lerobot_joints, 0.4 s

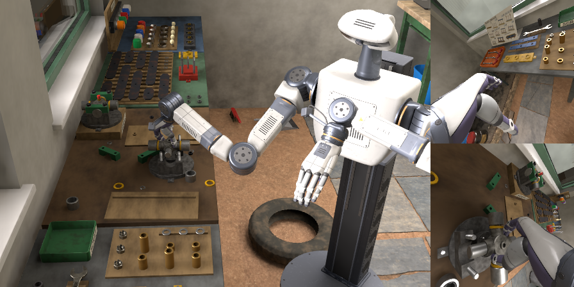R joints 56 1 67 99 -73 -88 -5, 353 -613 110, -29 18 -94, -2 -98 -18, 51, tips 18 16 124, 22 82 126, 8 83 125, -10 42 56, -22 42 51. L joints 102 35 -80 123 70 -97 85, 477 71 302, 0 0 -100, -100 0 0, 96, tips 15 12 123, 21 -106 124, 4 -106 125, -13 -107 122, -28 -104 102. Torso joints 681. Base. Camera 1435 559 1085, -64 -56 -52, -66 75 1
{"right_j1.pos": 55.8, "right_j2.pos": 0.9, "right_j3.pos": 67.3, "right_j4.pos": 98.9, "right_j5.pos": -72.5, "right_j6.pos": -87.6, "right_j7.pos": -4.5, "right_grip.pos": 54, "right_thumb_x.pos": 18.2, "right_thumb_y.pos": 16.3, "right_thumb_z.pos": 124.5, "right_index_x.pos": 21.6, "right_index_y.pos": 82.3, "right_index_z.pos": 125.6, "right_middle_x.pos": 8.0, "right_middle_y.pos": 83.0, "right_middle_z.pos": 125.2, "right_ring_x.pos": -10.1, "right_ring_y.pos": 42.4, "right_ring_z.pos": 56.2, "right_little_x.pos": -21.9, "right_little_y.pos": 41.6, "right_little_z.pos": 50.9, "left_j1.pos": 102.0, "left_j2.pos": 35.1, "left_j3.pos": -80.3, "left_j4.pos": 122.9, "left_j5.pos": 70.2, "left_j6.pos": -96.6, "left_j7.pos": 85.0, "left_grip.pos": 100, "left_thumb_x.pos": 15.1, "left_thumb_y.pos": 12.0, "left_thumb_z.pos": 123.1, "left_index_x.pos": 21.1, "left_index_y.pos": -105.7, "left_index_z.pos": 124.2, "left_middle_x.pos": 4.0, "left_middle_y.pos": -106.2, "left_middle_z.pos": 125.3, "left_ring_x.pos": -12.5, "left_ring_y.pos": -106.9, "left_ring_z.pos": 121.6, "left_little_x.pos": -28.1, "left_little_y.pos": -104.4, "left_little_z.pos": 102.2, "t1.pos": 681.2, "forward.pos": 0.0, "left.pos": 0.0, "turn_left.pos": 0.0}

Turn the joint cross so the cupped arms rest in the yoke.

{"right_j1.pos": 59.7, "right_j2.pos": 2.7, "right_j3.pos": 63.9, "right_j4.pos": 99.8, "right_j5.pos": -75.7, "right_j6.pos": -91.1, "right_j7.pos": -7.6, "right_grip.pos": 38, "right_thumb_x.pos": 18.9, "right_thumb_y.pos": 56.9, "right_thumb_z.pos": 110.3, "right_index_x.pos": 21.9, "right_index_y.pos": 60.8, "right_index_z.pos": 122.3, "right_middle_x.pos": 5.5, "right_middle_y.pos": 60.1, "right_middle_z.pos": 119.2, "right_ring_x.pos": -10.2, "right_ring_y.pos": 43.2, "right_ring_z.pos": 55.8, "right_little_x.pos": -21.5, "right_little_y.pos": 41.5, "right_little_z.pos": 50.8, "left_j1.pos": 101.9, "left_j2.pos": 35.6, "left_j3.pos": -80.2, "left_j4.pos": 123.5, "left_j5.pos": 70.2, "left_j6.pos": -96.5, "left_j7.pos": 85.1, "left_grip.pos": 100, "left_thumb_x.pos": 15.1, "left_thumb_y.pos": 12.0, "left_thumb_z.pos": 123.1, "left_index_x.pos": 21.1, "left_index_y.pos": -105.7, "left_index_z.pos": 124.2, "left_middle_x.pos": 4.0, "left_middle_y.pos": -106.2, "left_middle_z.pos": 125.3, "left_ring_x.pos": -12.5, "left_ring_y.pos": -106.9, "left_ring_z.pos": 121.6, "left_little_x.pos": -28.1, "left_little_y.pos": -104.4, "left_little_z.pos": 102.2, "t1.pos": 682.0, "forward.pos": 0.0, "left.pos": 0.0, "turn_left.pos": 0.0}
